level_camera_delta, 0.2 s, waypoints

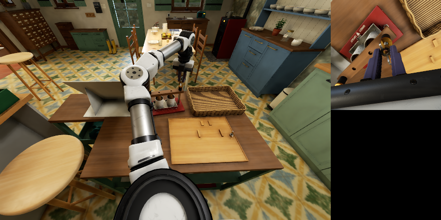R 101 378 619, -1 100 0, 94 1 -35, 18. Base. Camera 609, 0 73 68, 100 0 0

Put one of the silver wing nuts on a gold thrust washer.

R500511500500500500482 B500500500
